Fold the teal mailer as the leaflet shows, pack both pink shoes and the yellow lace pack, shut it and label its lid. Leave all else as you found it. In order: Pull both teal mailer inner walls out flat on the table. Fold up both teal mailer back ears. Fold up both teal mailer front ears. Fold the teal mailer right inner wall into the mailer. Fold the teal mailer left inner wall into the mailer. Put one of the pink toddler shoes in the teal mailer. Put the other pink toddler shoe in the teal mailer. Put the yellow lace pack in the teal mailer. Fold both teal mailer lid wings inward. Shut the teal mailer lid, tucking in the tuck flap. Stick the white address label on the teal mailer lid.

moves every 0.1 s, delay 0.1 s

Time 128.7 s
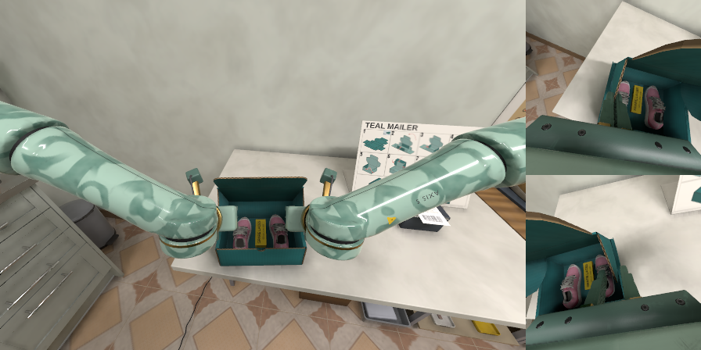C538 R525598329500574568600501499025e591525297 L472598329499573568600498504002e412519296 E500538

R512472487489500509500
R518477492488508526500
R522481497488513536500e570531454
R524482499488514538500e562534447
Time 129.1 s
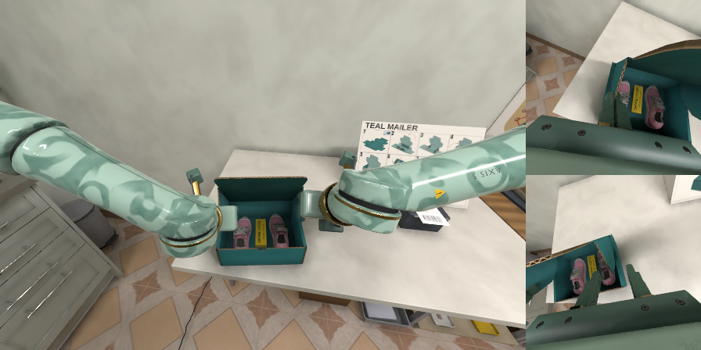C538 R531588325485581556597523493045e613529283 L472598329499573568600498504002e412519296 E500538

R519483501488515539500e550531447
R513485502487515539500e536528453
R507488501483509537500e525521461
R502489500479501534500
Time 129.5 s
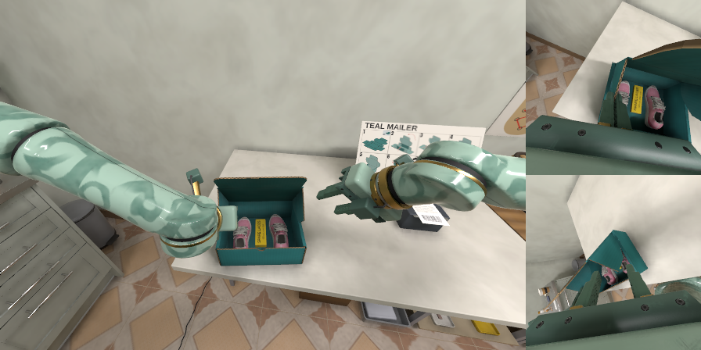C538 R538581325452574548567566466045e629540263 L472598329499573568600498504002e412519296 E500538

R497488502477496534500
R493488504476494535500
R489487506475493536500
R486486506475493536500
